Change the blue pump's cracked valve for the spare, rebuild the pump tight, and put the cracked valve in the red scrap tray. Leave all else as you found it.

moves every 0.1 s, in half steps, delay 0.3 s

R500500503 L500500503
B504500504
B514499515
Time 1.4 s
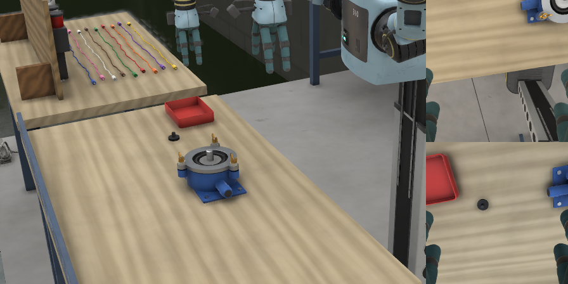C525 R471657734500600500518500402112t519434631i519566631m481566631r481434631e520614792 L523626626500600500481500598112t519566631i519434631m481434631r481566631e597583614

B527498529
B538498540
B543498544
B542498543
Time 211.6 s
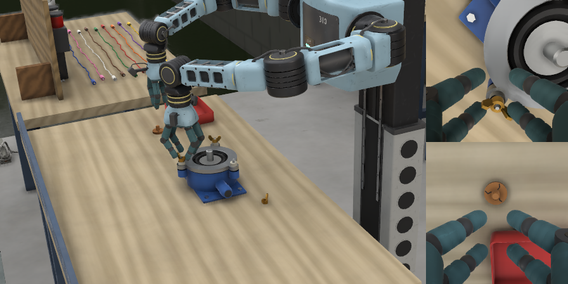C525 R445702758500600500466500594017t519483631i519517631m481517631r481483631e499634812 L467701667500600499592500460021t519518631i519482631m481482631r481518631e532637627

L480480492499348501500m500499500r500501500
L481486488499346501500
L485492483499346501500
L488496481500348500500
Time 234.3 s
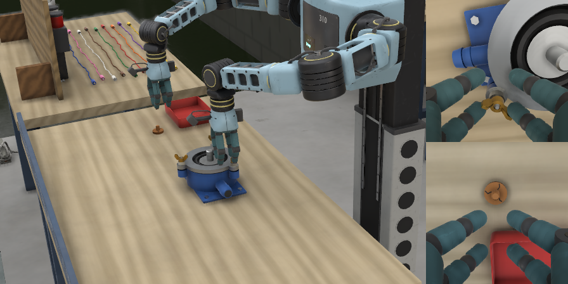C525 R445702758500600500466500594017t519483631i519517631m481517631r481483631e499632812 L494700657500600500503500600020t519518631i519482631m481482631r481519631e549631605

L520500516500654500500e497492503
L523500511500654500500
L526500505500654500500r500499500
L527498501500652500500
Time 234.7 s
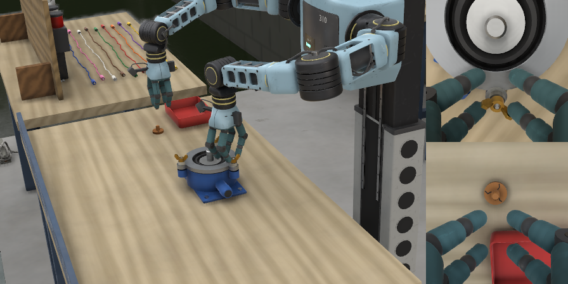C525 R445702758500600500466500594017t519483631i519517631m481517631r481483631e499632812 L496701661500600500580500560020t519518631i519482631m481482631r481519631e548631606

L527500495500652500500
L524498492501636499500
L510492495501554499500
L496484502500460500500r500499501e495488506
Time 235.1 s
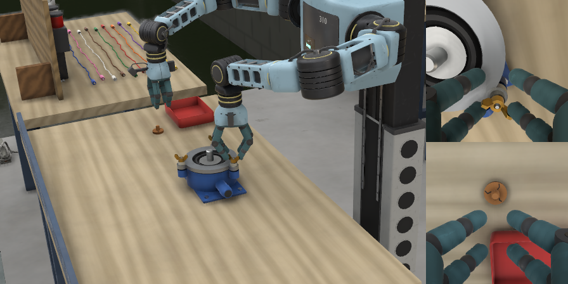C525 R445701758500600500467500594017t519483631i519517631m481517631r481483631e499633812 L500701661500600499597500475020t519518631i519482631m481482631r481518631e549631604

L485478505500386500500m500502500
L479478502500356500500m500501500r500499500
L477482498500348500500
L479488494500346500500m500499500r500500499
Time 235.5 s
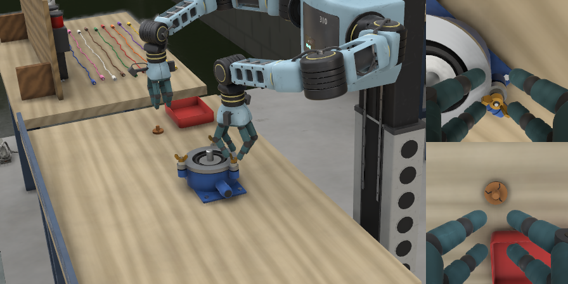C525 R445702758500600500466500594017t519483631i519517631m481517631r481483631e499633812 L501699661500600500593500464020t519518631i519482631m481482631r481518631e550630604

L481494488500346500500
L485498483500346500500r500501500
L489500479499348501500e504494496
L495500476499348501500
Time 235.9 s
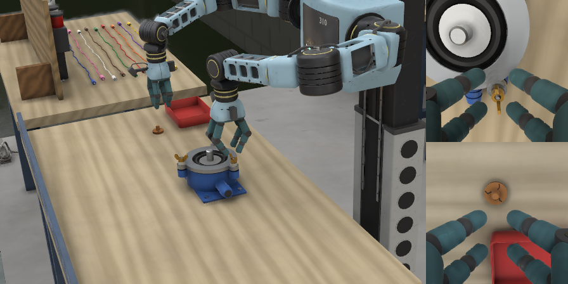C525 R445701758500600500466500594017t519483631i519517631m481517631r481483631e499634812 L496696661501600500581499558020t519518631i519482631m481482631r481517631e548629606

L499498475499346501500
L505500474500346500500
L508498477500346500500
L513500477500346500500
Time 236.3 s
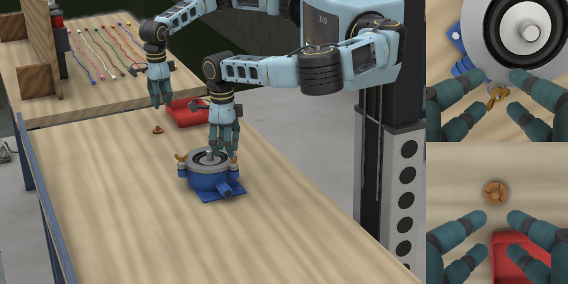C525 R445702758500600500466500594017t519483631i519517631m481517631r481483631e499632812 L494696657500600500505500600020t519518631i519482631m481482631r481518631e549628605

L518508481500346500500e518496487
L522516485500356500500e514500488
Re497500497 L517522491500398500500
L510522495499452499500
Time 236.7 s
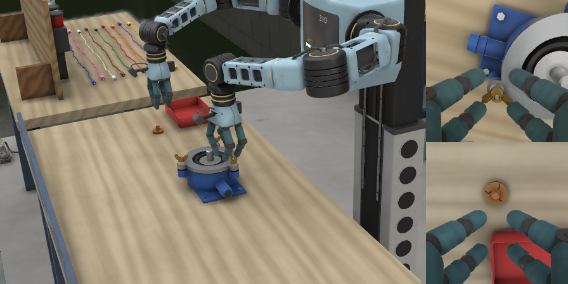C525 R445702758500600500466500594017t519483631i519517631m481517631r481483631e499633812 L495696654500600500433500574020t519518631i519482631m481482631r481518631e551629603

L499518501499530499500e492508506
L487506507500594500500e482500513
Re497504497 L485500513500634500500e482494513
L486500517501648501500
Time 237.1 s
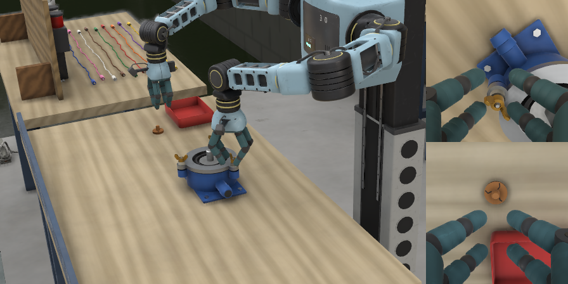C525 R445702758500600500466500594017t519483631i519517631m481517631r481483631e498632812 L498700652500600500404500529020t519518631i519482631m481482631r481518631e553630601

L491500522500652503500
L495500523501654501500m500501500
L501500525501654501500
L505500524500654500500
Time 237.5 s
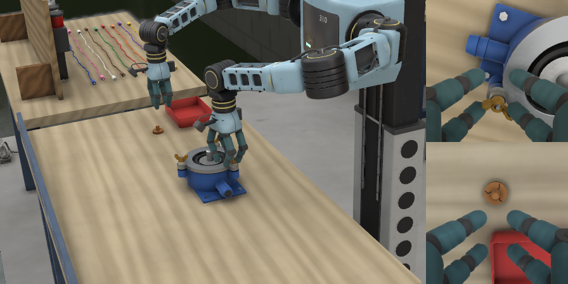C525 R445702758500600500466500594017t519483631i519517631m481517631r481483631e499633812 L495701655500600500459500591020t519518631i519482631m481481631r481518631e550630604

L512500522500654500500e490498507
Re497498497 L516500518501654501500e495496506
L522500515501654501500m500502499
L524500512501654501500
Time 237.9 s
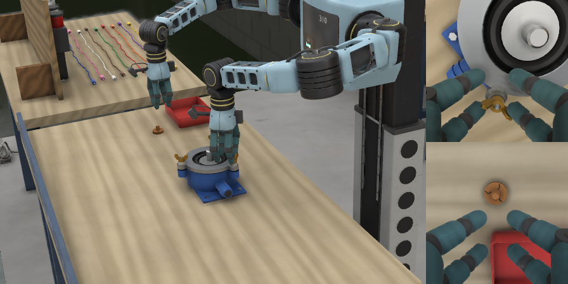C525 R445702758500600500466500594017t519483631i519517631m481517631r481483631e499633812 L495701659500600500546500589020t519518631i519482631m481481631r481518631e548631606

L526498505500654500500
L525498499500652500500
L527498495500652500500
L524500492500644500500e512494490
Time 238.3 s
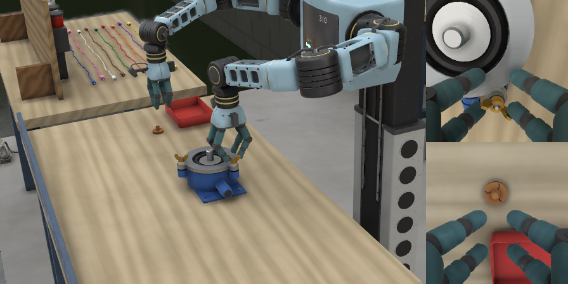C525 R445702758500600500466500594017t519483631i519517631m481517631r481483631e499633812 L498701661500600500598500519020t519518631i519482631m481482631r481518631e548630605

L517500491500604500500m500501500r500499499
L511500494500556500500
hold
hold
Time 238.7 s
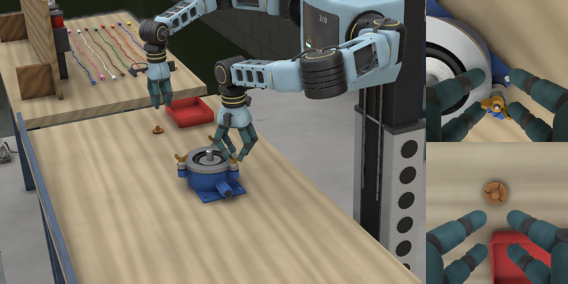C525 R445701758500600500466500594017t519483631i519517631m481517631r481483631e499633812 L502701661500600500581500442020t519518631i519482631m481482631r481518631e550629604

Lr500499500
hold
L499494501500474500500
L490486505500426500500
L483480506500382500500
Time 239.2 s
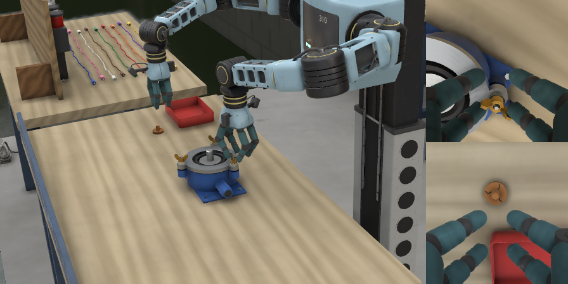C525 R445702758500600500466500594017t519483631i519517631m481517631r481483631e499633812 L502701660500600500576500435020t519518631i519482631m481482631r481518631e551629603

L479478505500356500500
L479482502500350500500m500499500r500501500e488494510
Re496504499 L480486495500348500500e489494509
L481492491500346500500e493492507
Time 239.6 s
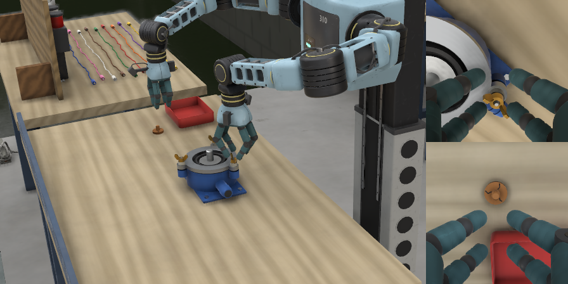C525 R445701758500600500466500594017t519483631i519517631m481517631r481483631e499633812 L500699661500600500593500463020t519518631i519482631m481482631r481517631e550629604

L484496485500346500500e497496503
L485496481500346500500e500498500
L491498478500346500500e503500497
L496500475499346501500e510496493
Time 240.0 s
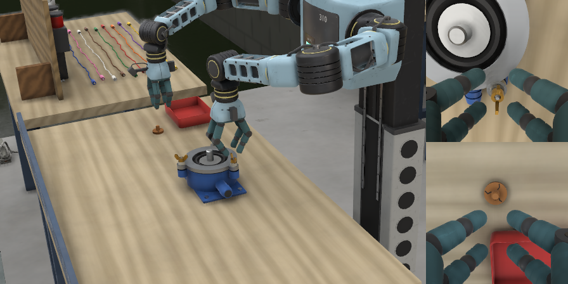C525 R445702758500600500466500594017t519483631i519517631m481517631r481483631e499633812 L496697660501600500581499558020t519518631i519482631m481482631r481518631e548628606

Re497502497 L502500474499346501500
L506498476499348501500
L512498478500348500500
L516504480500348500500
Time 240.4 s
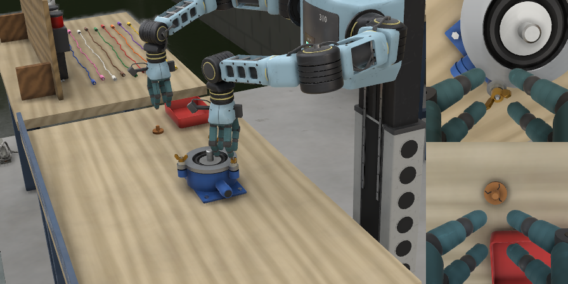C525 R445702758500600500466500594017t519483631i519517631m481517631r481483631e499634812 L494697657500600500505500600020t519518631i519482631m481482631r481518631e549627605

L521512484500346500500
L519518488500374500500
L513524493500420500500
L504520498500492500500
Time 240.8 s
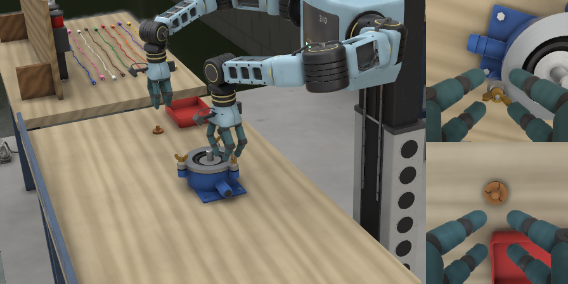C525 R445702758500600500466500594017t519483631i519517631m481517631r481483631e499633812 L495697654500600500433500574020t519518631i519482631m481482631r481518631e552627603

L493512504500562500500
L488504510500612500500
L485500516500638500500
L488500519500646500500e478500518
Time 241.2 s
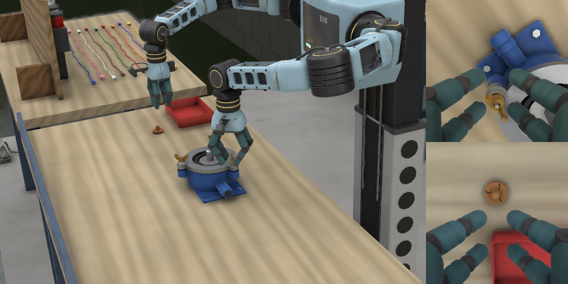C525 R445701758500600500466500594017t519483631i519517631m481517631r481483631e499633812 L497701652500600500406500533020t519518631i519482631m481482631r481518631e553629602

L492500520500648500500m500501500e479500516
Re497500497 L496500521501648501500r500499500e485496513
L502500521501648501500
L508500521501648501500
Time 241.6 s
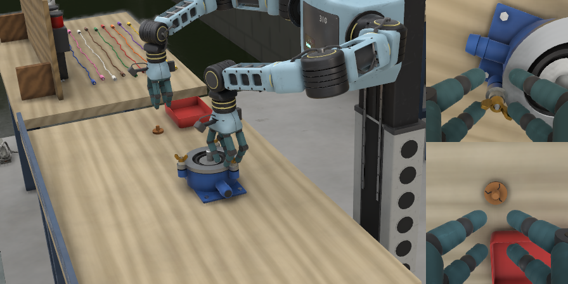C525 R445701758500600500466500594017t519483631i519517631m481517631r481483631e499633812 L495701654500600500447500585020t519518631i519482631m481481631r481519631e550629604

L512498519501648501500m500501500
L516500518501648501500
L522500515501648501500
L516496509m500501500
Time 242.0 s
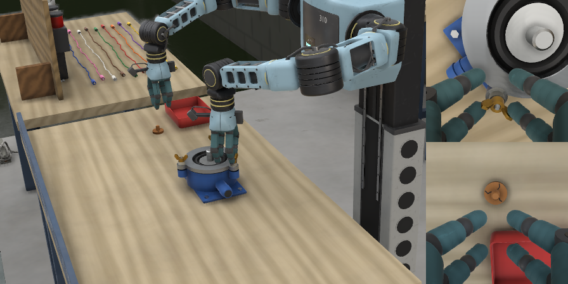C525 R445702758500600500466500594017t519483631i519517631m481517631r481483631e499633812 L495701659501600500540500592020t519518631i519482631m481481631r481519631e548629606

L503486500500510500500e499492501
L491480492500428500500r500499500e496488504
L488476486500382500500m500502499e497488503
Re496504499 L490482482500366500500m500501499e500492500
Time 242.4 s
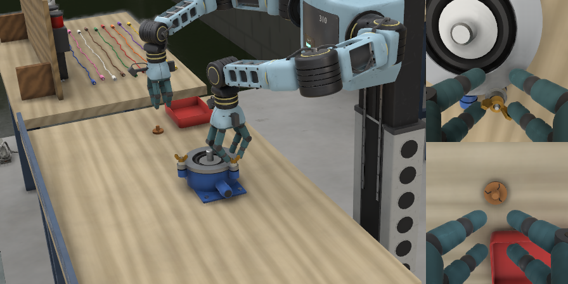C525 R445702758500600500466500594017t519483631i519517631m481517631r481483631e499633812 L497701661500600500590500544020t519518631i519482631m481481631r481518631e548630606

L492486479500362500500m500499500e507490496
L496492477500362500500m500499500r500501500
L499494477500362500500
L505498477500364500500
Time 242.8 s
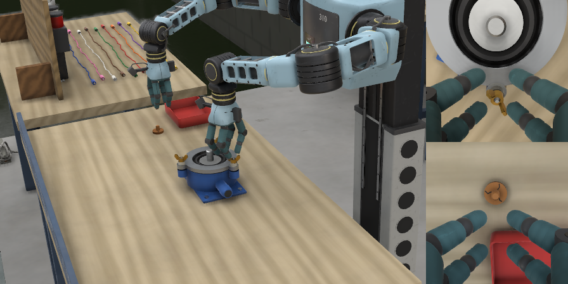C525 R445702758500600500466500594017t519483631i519517631m481517631r481483631e499633812 L495697659500600500548500588020t519518631i519482631m481483631r481517631e548627606

L509500478500364500500
L514500480499364499500
L516500483499362499500
L519498485499362499500e511496491
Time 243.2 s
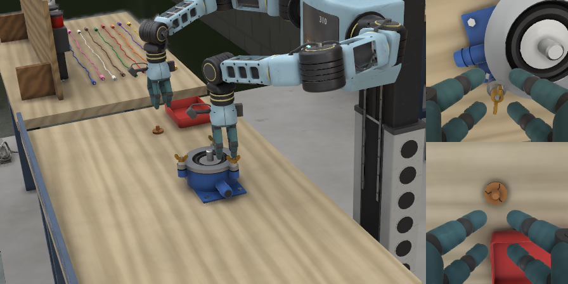C525 R445701758500600500466500594017t519483631i519517631m481517631r481483631e499634812 L494697656500600501479499598020t519518631i519482631m481482631r481518631e550627604

L521498489500362500500e515490490
L524500495500364500500
L525500499500364500500
L523502502499362499500
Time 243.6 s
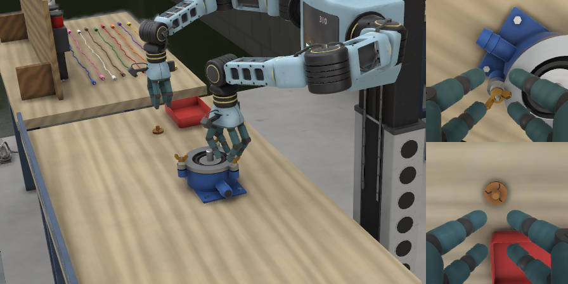C525 R445701758500600500466500594017t519483631i519517631m481517631r481483631e499633812 L497697652500600500410500544020t519518631i519482631m481482631r481518631e553626602

L523512505499362499500
L519520506500386500500
L514524505500430500500
L506518503
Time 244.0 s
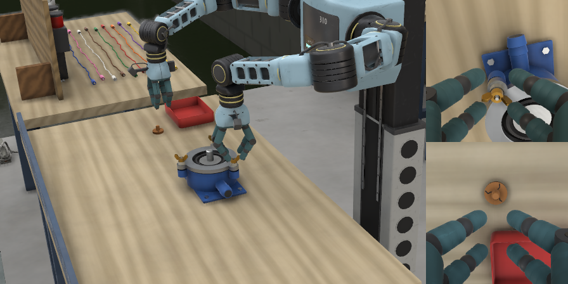C525 R445701758500600500466500594017t519483631i519517631m481517631r481483631e499634812 L500697652500600500403500476020t519518631i519482631m481482631r481518631e555626601

L504512501
hold
hold
hold
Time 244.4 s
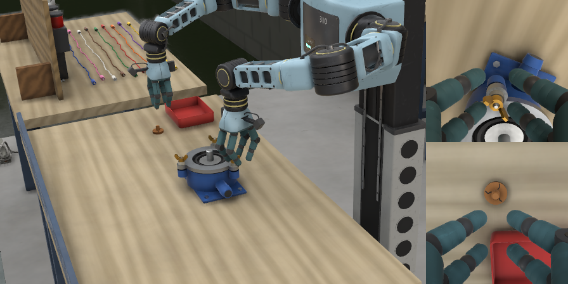C525 R445701758500600500466500594017t519483631i519517631m481517631r481483631e499634812 L502701653500600500427500432020t519518631i519482631m481482631r481518631e555627601

L496498493500546500500
L487498491503594500500e493500504
L481500491503632500500e493498504
L479500494501644501500
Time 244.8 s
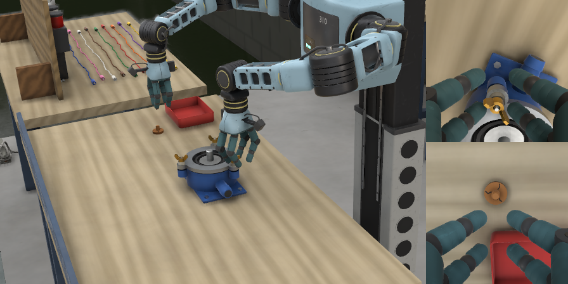C525 R445702758500600500466500594017t519483631i519517631m481517631r481483631e499634812 L502701653500600500426500432020t519518631i519482631m481482631r481518631e555628601

L479500496499646501500m500501500
L479498502499646501500
L480500506500646500500m500501500r500499500
L483500512501646501500m500502500
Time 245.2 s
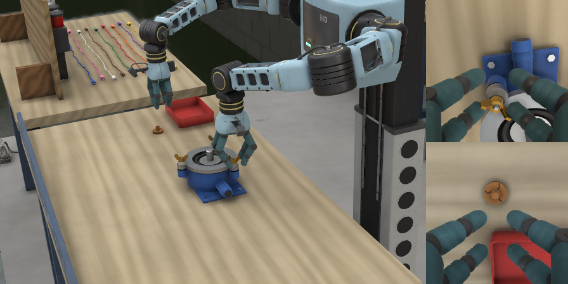C525 R445702758500600500466500594017t519483631i519517631m481517631r481483631e499633812 L499701652501600501401501488020t519518631i519482631m481481631r481519631e554627601

L486500515501646501500e479502516
Re498502496 L489500517501646501500e483494515
L494500521500648503500
L498500523501644501500
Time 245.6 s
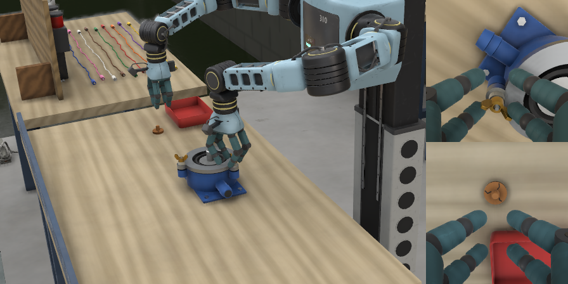C525 R445701758500600500466500594017t519483631i519517631m481517631r481483631e499633812 L495701654501600500433501574020t519518631i519482631m481482631r481518631e550629604

L501500520501622501500
L505500515500598500500
L506500511500580500500
L507500510500572500500
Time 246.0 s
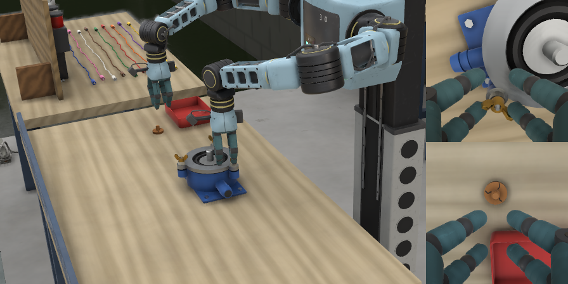C525 R445702758500600500466500594017t519483631i519517631m481517631r481483631e499633812 L494701657501600500511500599020t519518631i519482631m481482631r481519631e548628606

L507500510501570501500
L509500508501570501500r500498500
L510500507501570501500
L512500508500570500500m500499500
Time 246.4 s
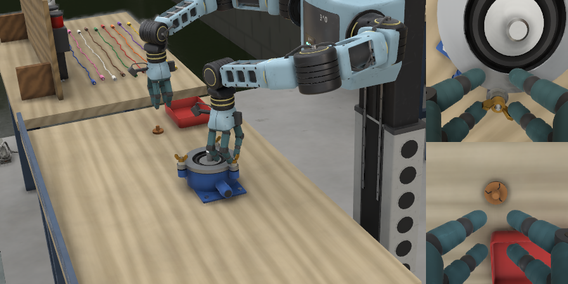C525 R445702758500600500466500594017t519483631i519517631m481517631r481483631e499633812 L495701659501600499556500583020t519518631i519482631m481483631r481519631e547629607

L513500507500570500500r500497499
L511500505500570500500
L513500504500570500500r500497499
L514500502500572500500e501494499
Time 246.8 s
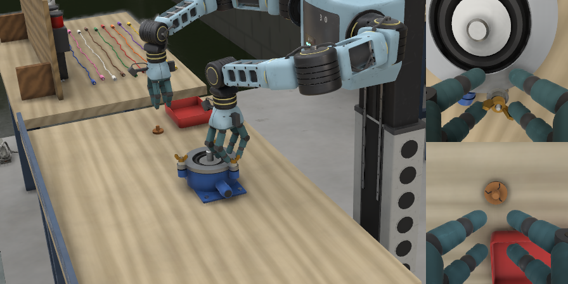C525 R445702758500600500466500594017t519483631i519517631m481517631r481483631e499633812 L496701661500600499584500554020t519518631i519482631m481482631r481519632e547629606

L513500501500572500500
L513500501500568500500
L511500500500556500500m500501500
L510500498500542500500r500496499
